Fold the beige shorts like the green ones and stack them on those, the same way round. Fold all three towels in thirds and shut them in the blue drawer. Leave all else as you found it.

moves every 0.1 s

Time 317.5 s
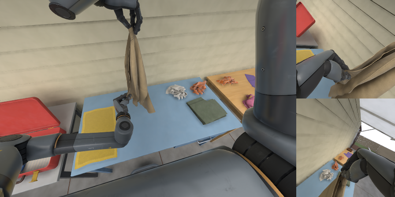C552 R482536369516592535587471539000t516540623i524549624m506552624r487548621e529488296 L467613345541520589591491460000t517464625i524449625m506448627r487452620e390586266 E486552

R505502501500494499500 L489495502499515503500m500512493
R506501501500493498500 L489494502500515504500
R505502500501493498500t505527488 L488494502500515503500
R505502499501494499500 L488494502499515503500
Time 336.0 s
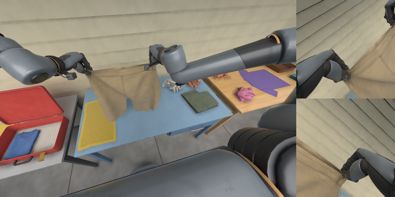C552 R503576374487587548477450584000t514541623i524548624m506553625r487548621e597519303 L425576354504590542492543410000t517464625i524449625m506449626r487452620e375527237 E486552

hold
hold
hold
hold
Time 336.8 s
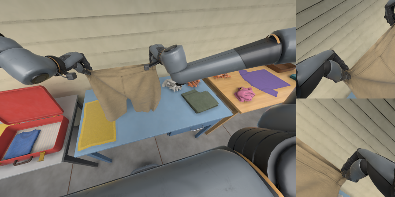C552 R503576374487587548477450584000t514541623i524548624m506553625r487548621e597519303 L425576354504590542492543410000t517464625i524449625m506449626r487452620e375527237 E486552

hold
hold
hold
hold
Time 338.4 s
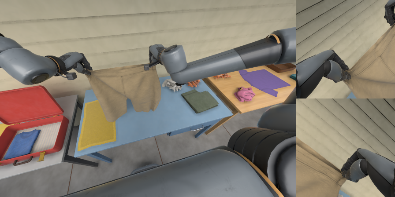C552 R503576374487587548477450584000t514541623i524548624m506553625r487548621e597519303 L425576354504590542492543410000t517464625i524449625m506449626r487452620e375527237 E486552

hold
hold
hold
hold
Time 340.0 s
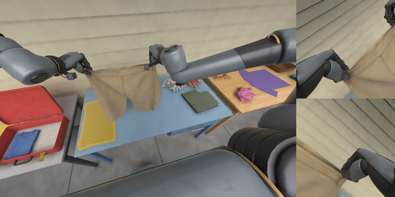C552 R503576374487587548477450584000t514541623i524548624m506553625r487548621e597519303 L425576354504590542492543410000t517464625i524449625m506449626r487452620e375527237 E486552

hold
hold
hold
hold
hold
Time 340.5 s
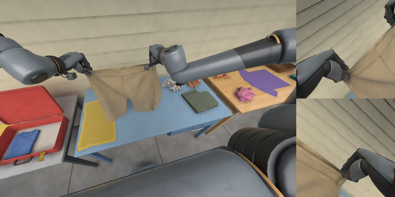C552 R503576374487587548477450584000t514541623i524548624m506553625r487548621e597519303 L425576354504590542492543410000t517464625i524449625m506449626r487452620e375527237 E486552

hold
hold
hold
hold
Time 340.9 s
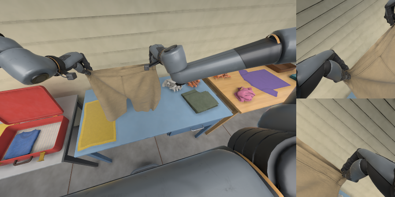C552 R503576374487587548477450584000t514541623i524548624m506553625r487548621e597519303 L425576354504590542492543410000t517464625i524449625m506449626r487452620e375527237 E486552

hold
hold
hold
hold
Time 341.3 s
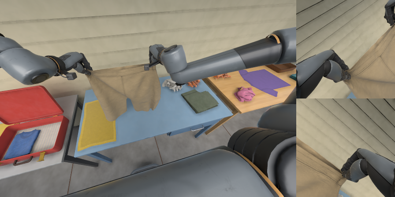C552 R503576374487587548477450584000t514541623i524548624m506553625r487548621e597519303 L425576354504590542492543410000t517464625i524449625m506449626r487452620e375527237 E486552

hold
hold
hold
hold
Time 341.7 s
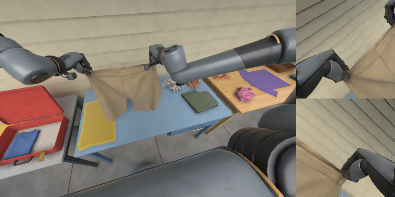C552 R503576374487587548477450584000t514541623i524548624m506553625r487548621e597519303 L425576354504590542492543410000t517464625i524449625m506449626r487452620e375527237 E486552

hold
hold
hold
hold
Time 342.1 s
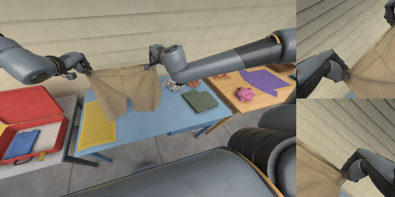C552 R503576374487587548477450584000t514541623i524548624m506553625r487548621e597519303 L425576354504590542492543410000t517464625i524449625m506449626r487452620e375527237 E486552

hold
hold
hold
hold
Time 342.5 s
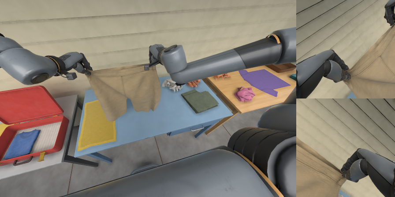C552 R503576374487587548477450584000t514541623i524548624m506553625r487548621e597519303 L425576354504590542492543410000t517464625i524449625m506449626r487452620e375527237 E486552

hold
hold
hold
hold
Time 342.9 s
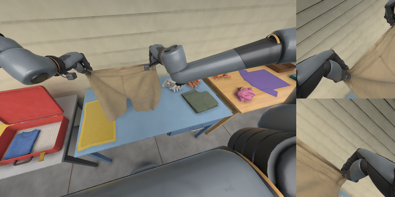C552 R503576374487587548477450584000t514541623i524548624m506553625r487548621e597519303 L425576354504590542492543410000t517464625i524449625m506449626r487452620e375527237 E486552

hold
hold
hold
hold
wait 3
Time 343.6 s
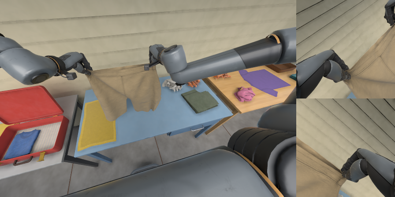C552 R503576374487587548477450584000t514541623i524548624m506553625r487548621e597519303 L425576354504590542492543410000t517464625i524449625m506449626r487452620e375527237 E486552

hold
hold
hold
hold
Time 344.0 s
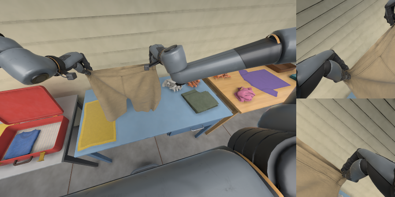C552 R503576374487587548477450584000t514541623i524548624m506553625r487548621e597519303 L425576354504590542492543410000t517464625i524449625m506449626r487452620e375527237 E486552

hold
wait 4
R501500507501500500500 L501499507501499500500
R503500516 L503500516502498500500
R505500526502500501500 L504500525502496500500
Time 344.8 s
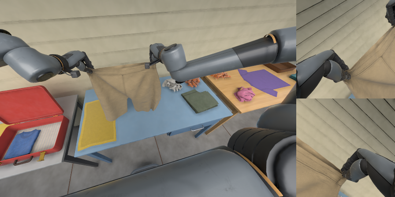C552 R503576379487586549478449583000t514541623i524548624m506553625r487548621e596519304 L425576359503590544494544410000t517464625i524449625m506449626r487452620e375528241 E486552

R506501533503500501500 L505500533503495500500
R507502536504500501500 L506501536504494501500
R506501536504499501500e492503509 L507501536504494501500
R506502535504499501500e491503510 L506501535504494500500
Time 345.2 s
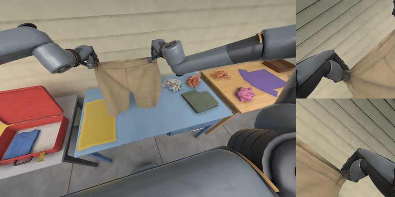C552 R506577395485583553478445580000t514541623i524548624m506553625r487548621e593521307 L428577374499588548501548412000t516464625i524449625m506449626r487452620e378530254 E486552

R506501534504500501500 L505501534504494500500
R506502534504500501500 L505501533504494500500
R506503535504500501500 L506502534505495501500
R507503536504500501500 L506503536505494501500
